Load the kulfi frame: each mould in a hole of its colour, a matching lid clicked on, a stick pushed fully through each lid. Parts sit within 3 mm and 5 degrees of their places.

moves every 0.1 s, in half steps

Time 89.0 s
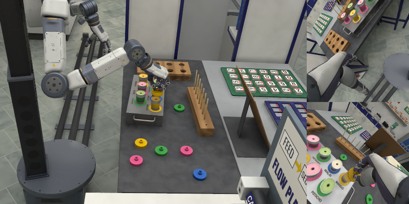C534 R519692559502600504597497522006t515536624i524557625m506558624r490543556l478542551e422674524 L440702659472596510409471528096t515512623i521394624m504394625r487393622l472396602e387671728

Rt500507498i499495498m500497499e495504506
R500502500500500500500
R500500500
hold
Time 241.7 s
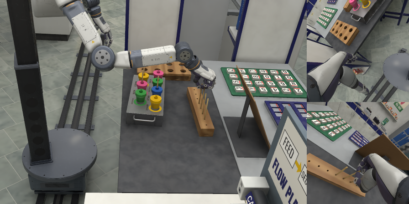C534 R572695570508600500600492506000t518539606i519554608m507544568r490541560l479540555e463660557 L439702687472596510409471528096t515512623i521394624m504394625r487393622l472396602e386671756

R492424500t503517488i504482487m500500497r500501497l500501498
R479426500t502513491i503486490m500500497l500501498
R454434499500494500500m500500497r500501497l500501498
R429444499502488499500l500501498
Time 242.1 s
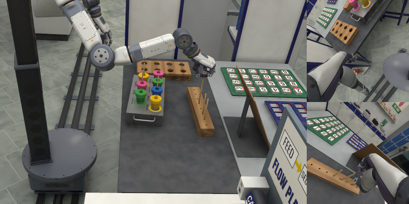C534 R568680570508600500599492507000t518538606i519553608m507544564r490542557l478541552e462657552 L439703687472596510409471528096t515512623i521394624m504394625r487393622l472396602e386671756

R408454499500484500500t503516489i504483488m500501498r499501498
R393456497501484502500t503519487i504481486m500501499
R387458499501484502500t503522484i505479483r499501500
R387460499501482502500t504525481i506477480r500501500
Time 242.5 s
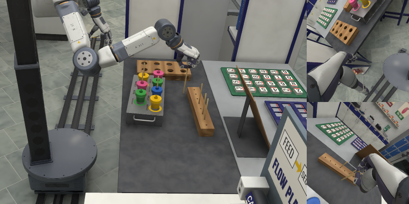C534 R548671569509600501598491517000t518538606i519553608m507545562r490542556l478542551e447657541 L439702687472596510409471528096t515512623i521394624m504394625r487393622l472396602e386671756

R387462499501482502500t505527478i507475477e419504466
R384460498501482502500t505528477i507474476
R384460498501484502500
R386460497501484502500
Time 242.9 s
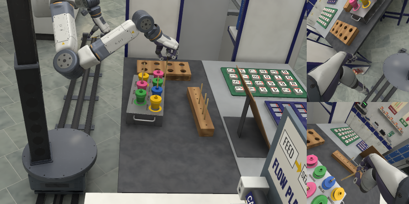C534 R525663569508600502596491528000t518538606i519554608m507545562r490543556l478542551e431657536 L439702687472596510409471528096t515512623i521394624m504394625r487393622l472396602e386671756

R386462497501482502500
R393468499501482502500
R420502499501488502500
R454538499501494502500
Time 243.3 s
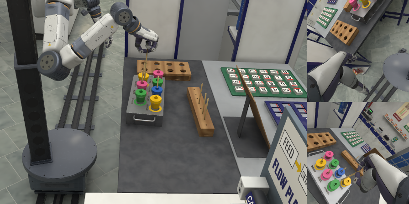C534 R505658569508600503592491538000t518539606i519554608m507545562r490543556l478542551e417661537 L439702687472596510409471528096t515512623i521394624m504394625r487393622l472396602e386671756

R483552499
R496540499t504524481i506476479
R499522498t503521485i505478483m500501498r500501498l500501499
R500508500t502517488i504482486l500501498
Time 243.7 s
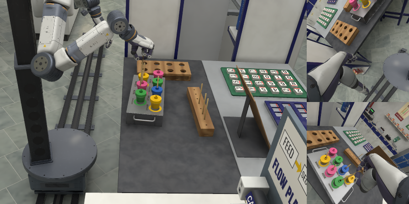C534 R503666569508600503592492539000t518538606i519553608m507545562r490543556l478542550e411664540 L439702687472596510409471528096t515512623i521394624m504394625r487393622l472396602e386671756

R500502500t502513491i503486490l500500499
Rm500500501
hold
Rm500499502r500500501l501499501
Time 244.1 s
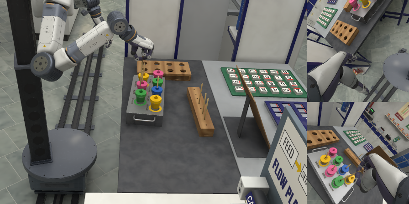C534 R503666569507600503592492539000t518538606i519553608m507546561r490544554l478543549e411664540 L439702687472596510409471528096t515512623i521394624m504394625r487393622l472396602e386671756

hold
hold
R501508502497500497500
R503518503494500495500
R503526503
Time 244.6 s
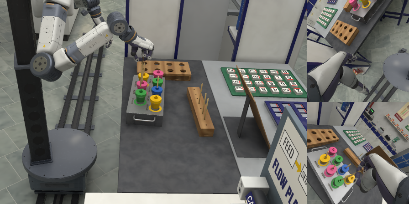C534 R503668569509600501592491539000t518538606i519553608m507545562r490544555l478542550e410664541 L439702687472596510409471528096t515512623i521394624m504394625r487393622l472396602e386671756

R502524501497500497500
R500520500
R500516500
R500510500
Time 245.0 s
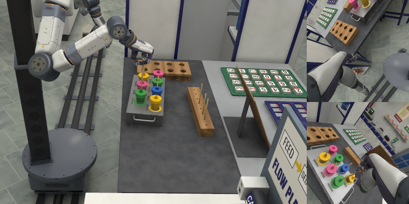C534 R503672569510599500592491539000t518538606i519553608m507545562r490544555l478542550e408666542 L439702687472596510409471528096t515512623i521394624m504394625r487393622l472396602e386671756

R500508500
R500506500
R500508500t502515491i503485489
R499510498t503518489i504482487l500500501
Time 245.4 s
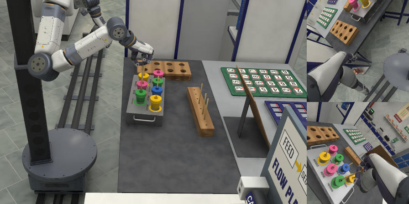C534 R503672570511599500591490539000t518538606i519553608m507545562r490544555l478542550e407666543 L439702687472596510409471528096t515512623i521394624m504394625r487393622l472396602e386671756

R499512498t503521486i505480484
R502512499t503523484i505478482
R502512499t504526481i506476479
R500516500t505528478i507474476
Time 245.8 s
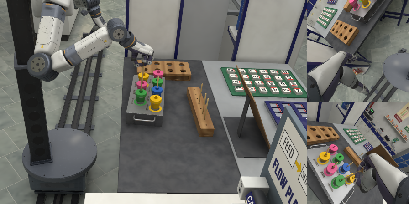C534 R503673570511599500591490539000t518538606i519553608m507545562r490544555l478542551e407666543 L439702687472596510409471528096t515512623i521394624m504394625r487393622l472396602e386671756

R500522500
R500540500
R499558498
R499572498
